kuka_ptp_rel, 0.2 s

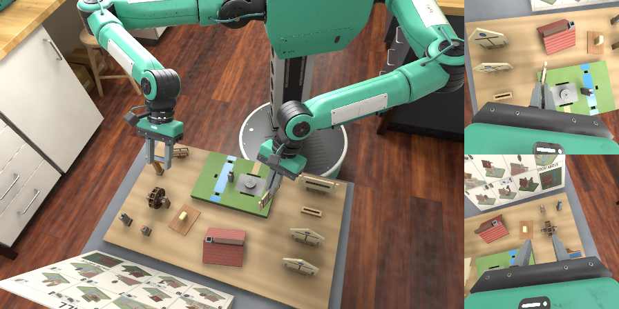R joints -6 96 6 122 -113 74 67, 513 -520 186, 45 -26 -85, -49 -87 0, 43. L joints 91 -5 -95 77 -105 65 42, 604 -234 120, 31 -31 -90, -71 -71 0, 4. Torso joints 527. Camera 987 -314 848, -57 -1 -82, 11 99 -9

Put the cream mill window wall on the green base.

R: PTP_REL {A1 0.14, A2 -0.12, A3 -0.07, A4 0.01, A5 -0.04, A6 0.10, A7 -0.07}
L: PTP_REL {A1 -1.26, A2 -0.34, A3 1.64, A4 -2.07, A5 4.96, A6 -1.79, A7 -17.21}
L: GRIP(0.5)
